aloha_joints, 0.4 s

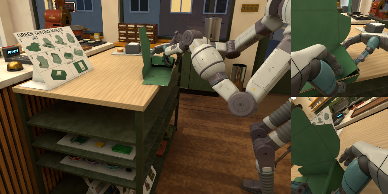R joints 60 40 -31 91 89 -48 31, 800 -131 915, -12 87 -48, 99 11 -6, 100, tips 22 -4 153, 30 116 155, 6 115 155. L joints 50 13 -28 118 23 -83 54, 689 -56 914, 2 -54 -84, -100 -5 1, 23, tips 22 -36 153, 30 -79 155, 6 -80 154. Torso joints 446. Base. Camera 469 1294 1240, 26 -88 -39, -96 -29 1
[0.881, 0.226, -0.491, 2.051, 0.393, -1.447, 0.938, 0.19, 0.022, -0.036, 0.153, 0.030, -0.079, 0.155, 0.006, -0.080, 0.154, 1.042, 0.695, -0.546, 1.590, 1.553, -0.838, 0.536, 0.84, 0.022, -0.004, 0.153, 0.030, 0.116, 0.155, 0.006, 0.115, 0.155, 0.446, 0.000, 0.000, 0.000]

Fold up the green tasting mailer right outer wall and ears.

[0.882, 0.226, -0.490, 2.048, 0.396, -1.447, 0.936, 0.19, 0.021, -0.037, 0.153, 0.030, -0.080, 0.155, 0.006, -0.080, 0.155, 1.100, 0.632, -0.539, 1.470, 1.719, -0.999, 0.273, 0.91, 0.022, -0.006, 0.153, 0.030, 0.120, 0.155, 0.006, 0.121, 0.155, 0.446, 0.000, 0.000, 0.000]
